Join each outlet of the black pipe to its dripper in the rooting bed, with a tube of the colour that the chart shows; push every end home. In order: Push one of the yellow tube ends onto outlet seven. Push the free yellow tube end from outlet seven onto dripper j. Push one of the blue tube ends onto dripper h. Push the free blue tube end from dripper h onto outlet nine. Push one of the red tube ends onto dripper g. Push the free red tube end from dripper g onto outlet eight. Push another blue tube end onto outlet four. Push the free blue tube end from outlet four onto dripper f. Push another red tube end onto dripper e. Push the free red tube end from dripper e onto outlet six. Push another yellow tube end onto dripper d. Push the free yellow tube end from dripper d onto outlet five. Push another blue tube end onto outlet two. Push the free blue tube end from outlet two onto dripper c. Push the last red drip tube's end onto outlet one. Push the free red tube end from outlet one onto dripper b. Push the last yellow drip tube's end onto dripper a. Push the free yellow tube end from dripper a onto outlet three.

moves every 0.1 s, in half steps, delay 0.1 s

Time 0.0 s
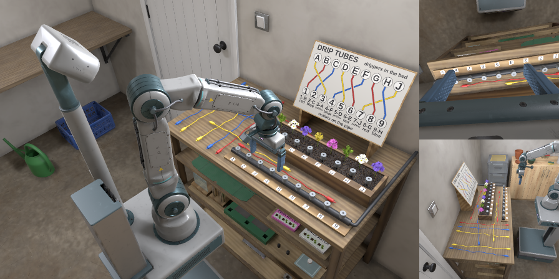C543 R526718454500600500436500577110e449627427

hold
B500500502
B500500507
B500500515
B500500524
B500500532
R499500502 B500500539
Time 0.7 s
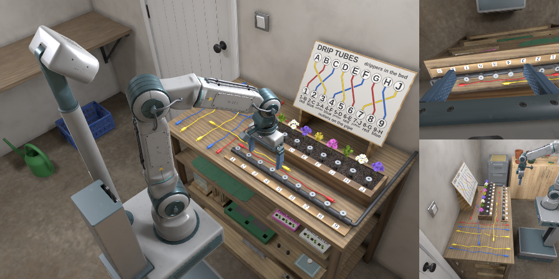C543 R525718457500600500433500574110e449627428

B500500546
B500500553
B500500559
B500500564
B500500569
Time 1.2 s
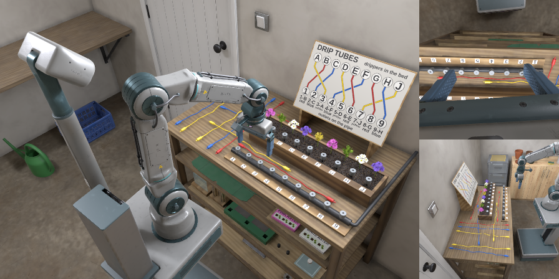C543 R516718472500600500422500562110e447627430

B500500574
B500500579
R499500502 B500500583
B500500586
B500500589
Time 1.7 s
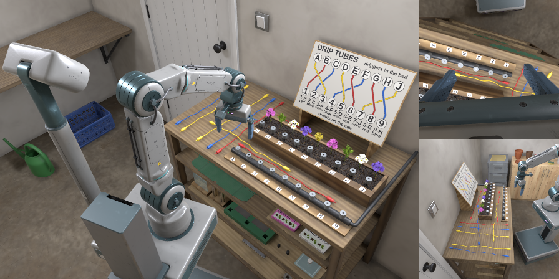C543 R497718494500600500407500537110e442627433

B500500590
B500500591
B500500591
B500500591
B500500590
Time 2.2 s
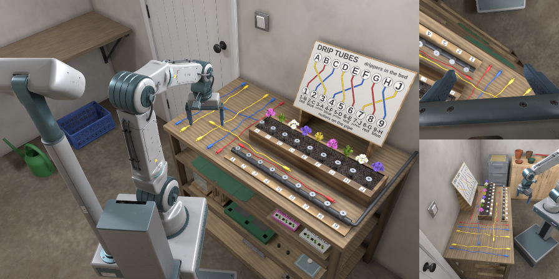C543 R472718508500600500400500509110e437627435

B500500588
B500500585
B500500582
B500500578
B500500573
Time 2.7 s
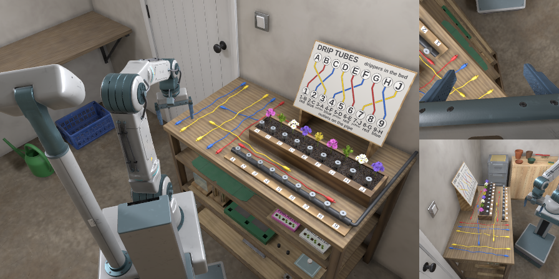C543 R443718516500600500402500479110e432627435

B500500568
B500500562
B500500557
R502500501 B500500550
B500500543
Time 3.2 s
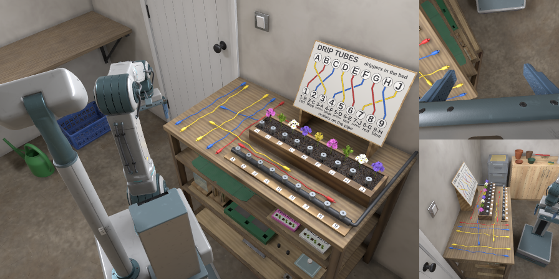C543 R418718515500600500411500455110e427627434

B500500535
B500500527
R501500498 B500500520
R503500500 B500500512
B501500505
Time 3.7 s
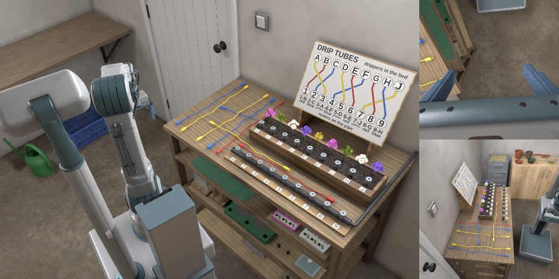C543 R408718513500600500416500446110e425627433

B510500501
B525500500
B541500500
B553500500
B558500500
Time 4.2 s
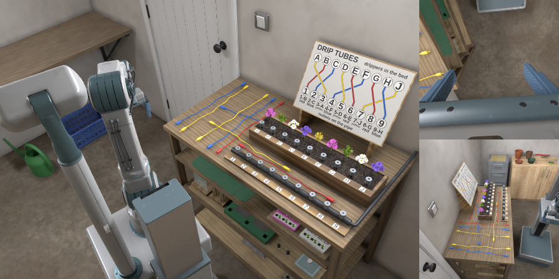C543 R403718520500600500416500446110e421627440

B557500500
B550500500
B538500500
B521500500
B506500498
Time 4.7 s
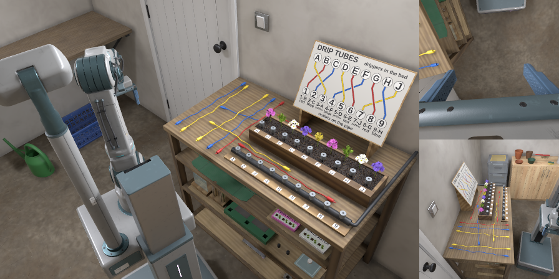C543 R388718543500600500416500446110e406627463

B500500493
B500500484
B502500475
R500500503 B503500466
B504500459
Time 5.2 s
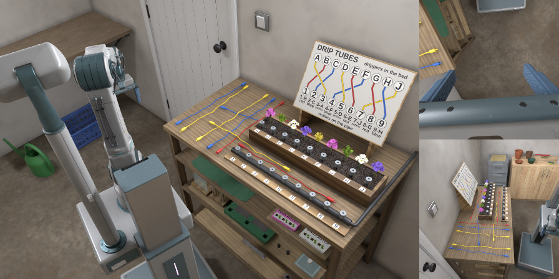C543 R392718545500600500414500450110e406627465

B504500452
B505500446
B506500440
B507499433
R502500501 B507499428
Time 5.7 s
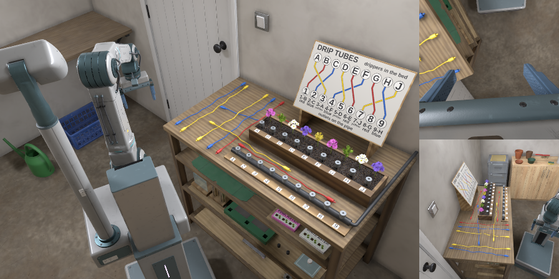C543 R407718549500600500407500464110e408627468

B507499423
B507499420
B508499415
B508499413
B508499411
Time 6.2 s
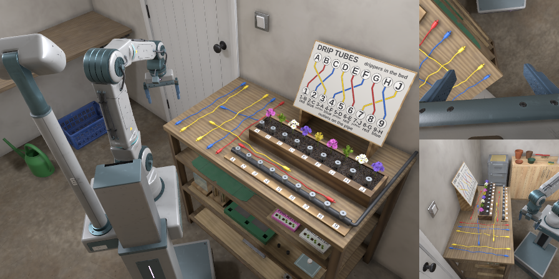C543 R436718550500600500400500494110e413627473

B508499410
R501500498 B509499409
B509499410
B508499411
B508499413
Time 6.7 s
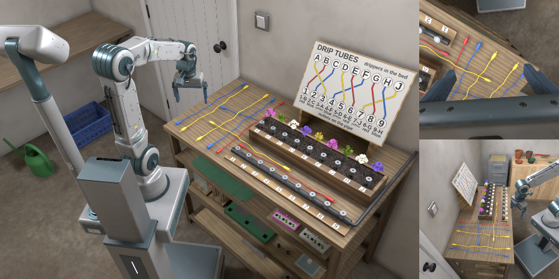C543 R463718544500600500402500522110e418627475

B508499416
B508499419
B507499424
B506499428
B506499434
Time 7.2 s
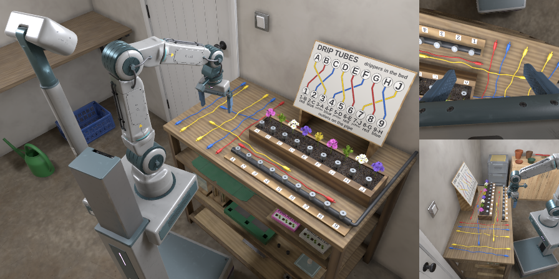C543 R487718529500600500413500549110e424627477

R499500502 B506499439
B505499446
B504499453
B503499461
B503499468
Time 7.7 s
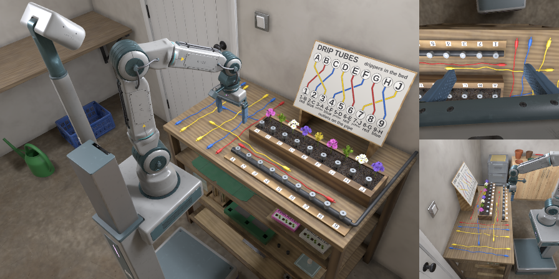C543 R501718515500600500425500566110e429627477

B502499476
R499500502 B502499483
B501499492
hold
hold
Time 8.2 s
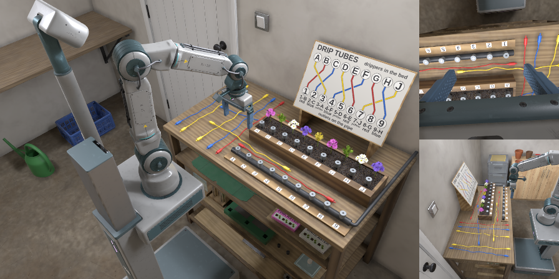C543 R506718509500600500431500572110e431627476

hold
hold
R515506503500506500496 B500500500
R532514504501514498485
R562526496504532495500
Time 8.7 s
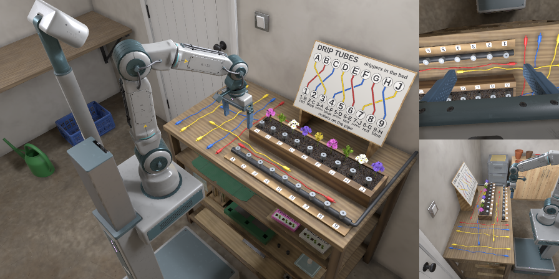C543 R506718509500600500431500573106e432627477

R577534480506550492488
R555532439506562489500
R526532407504568488488
R522554417504570488500
R543584455502570487487
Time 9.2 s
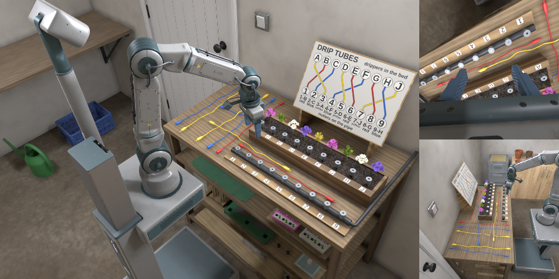C543 R519726499507600502468500595071e439627479

R564604500498570489500
R571602525498570489488
R570600537497570488500
R570600539495568486489
R569600538494566488500
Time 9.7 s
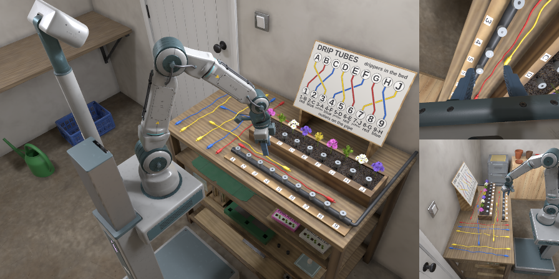C543 R534749497516599495530500595046e460633488

R565594536494562488495
R558582533494548491500
R549568528498534493500
R535548521498518496500
R520530513
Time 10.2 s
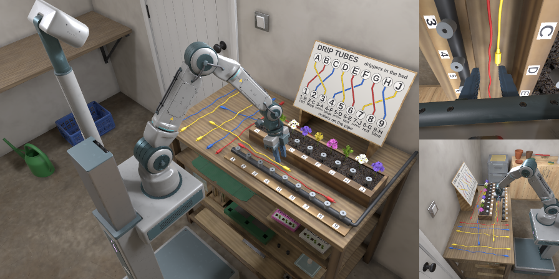C543 R549772505518597482570500571030e479650510

R510514507
hold
hold
hold
R503512500500500500493
